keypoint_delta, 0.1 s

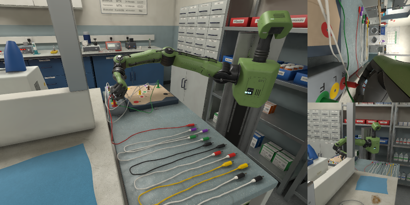R -202 328 686, -52 65 -56, 74 2 -67, 0, tips 17 41 105, 18 57 109, 7 45 63, -11 43 56. Base. Camera 411, 0 45 89, 100 -1 0

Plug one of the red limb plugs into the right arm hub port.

R500501500500500501500500501t503513492i503487492m500500500r500500500 B500500500
